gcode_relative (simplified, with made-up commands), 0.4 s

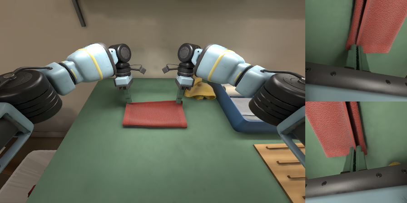R 609 -123 41, -33 11 -94, 94 -3 -34, 3. L 612 113 38, -34 -10 -93, -94 2 34, 3. Base. Head 0 45. Camera 223 0 420, 71 0 -71, 0 -100 0

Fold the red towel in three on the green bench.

T1 G91 G1 X-4.3 Y1.8 Z2.1 A0.1 B-0.1 C0.0 S16.9
T2 G91 G1 X-4.4 Y-2.0 Z2.0 A0.4 B0.0 C0.0 S16.7
